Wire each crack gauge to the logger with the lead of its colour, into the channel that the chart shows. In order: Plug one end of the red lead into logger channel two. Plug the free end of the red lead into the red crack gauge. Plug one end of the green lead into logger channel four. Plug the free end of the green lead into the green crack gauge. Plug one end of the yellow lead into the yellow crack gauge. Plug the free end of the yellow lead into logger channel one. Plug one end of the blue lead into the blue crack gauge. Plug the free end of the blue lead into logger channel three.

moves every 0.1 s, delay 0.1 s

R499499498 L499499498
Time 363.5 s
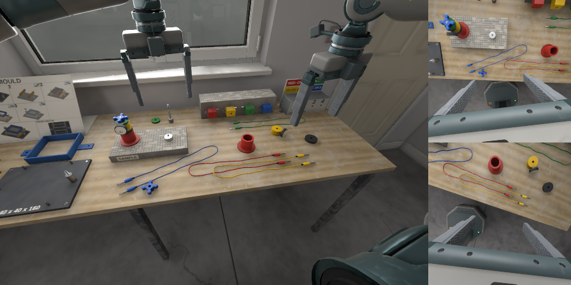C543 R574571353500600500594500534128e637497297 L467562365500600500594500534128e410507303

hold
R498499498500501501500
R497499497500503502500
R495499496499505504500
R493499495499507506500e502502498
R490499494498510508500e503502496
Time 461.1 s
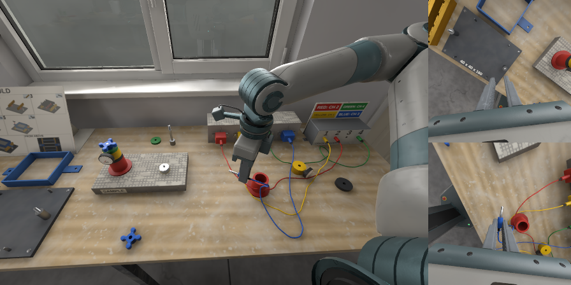C543 R530603326499600500548500588012e614526339 L358596310500600500569500572024e339537227

R574500513500513499500
R573500517500512499500
R572500520500512499500
R571500524500513499500
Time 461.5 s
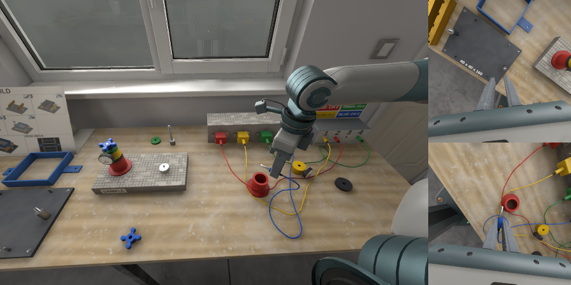C543 R554603331499600500560501580012e638536320 L358595310500600500569500572024e339537227

R570500527500513499500
R569499530500513499500
R568499533501513499500
R568499534501513499500
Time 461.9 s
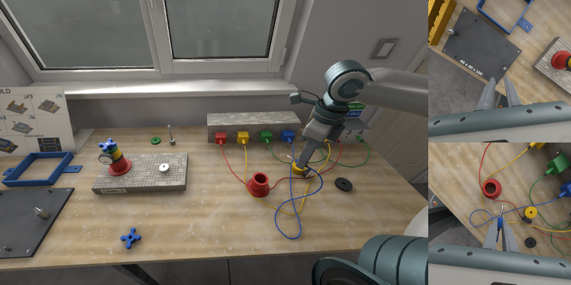C543 R576603340499600499571501570012e652546302 L358595310500600500569500572024e339537228

R568500535501513499500
R568500535500513499500
R568500535500513499500
R567499535501513499500
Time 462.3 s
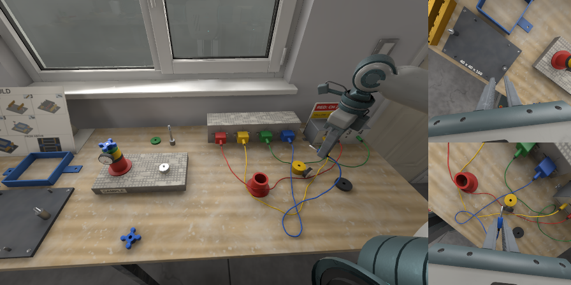C543 R598603351498600499581502559012e657552292 L358595310500600500569500572024e339537228

R567499535501513498500
R567499535501513498500
R567499535501512498500
R567499535501512499500
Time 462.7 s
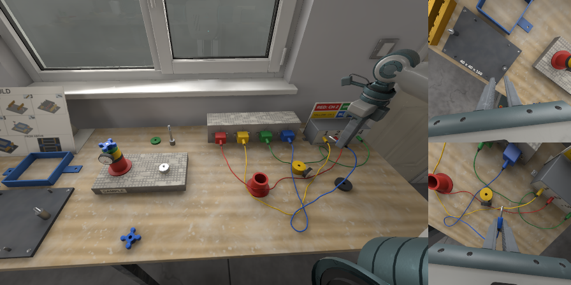C543 R619604363499600499589501546012e658553288 L358595310500600500569500572024e339537228

R567499535501513499500
R566501535501513499500
R565505536501513499500
R562514536501513498500
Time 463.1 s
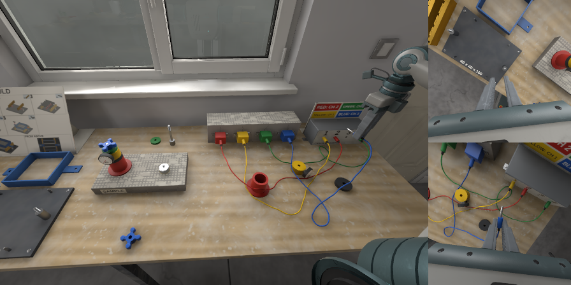C543 R641604374498600500594502533012e656551291 L358595310500600500569500572024e339537228

R557525535501513498500
R548539533501513498500e486494529
R538550529501512498500e485494530 Le501498502
R526556524501512499500
